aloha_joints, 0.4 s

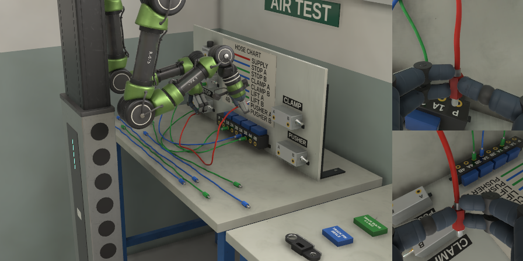R joints 2 -22 143 -12 -99 -79, 395 -193 1111, 48 43 -76, 2 87 50, 3, tips 0 -9 126, 12 10 131, -12 12 132. L joints -6 -5 107 -29 -103 -83, 436 211 955, 8 -20 -98, -11 97 -21, 4, tips 0 9 126, 12 -11 130, -12 -13 131. Torso joints 791. Base. Camera -695 -1898 1776, 44 83 -35, 88 -47 -1
[-0.097, -0.092, 1.865, -0.501, -1.802, -1.446, 0.03, 0.000, 0.009, 0.126, 0.012, -0.011, 0.130, -0.012, -0.013, 0.131, 0.034, -0.380, 2.499, -0.218, -1.733, -1.375, 0.03, 0.000, -0.009, 0.126, 0.012, 0.010, 0.131, -0.012, 0.012, 0.132, 0.791, 0.000, 0.000, 0.000]

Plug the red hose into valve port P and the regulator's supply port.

[-0.039, 0.007, 1.635, -0.460, -1.629, -1.573, 0.00, 0.000, -0.005, 0.117, 0.012, 0.002, 0.122, -0.012, 0.002, 0.122, -0.213, -0.365, 2.396, -0.152, -1.648, -1.324, 0.00, 0.000, 0.004, 0.116, 0.012, -0.004, 0.122, -0.012, -0.004, 0.121, 0.791, 0.000, 0.000, 0.000]
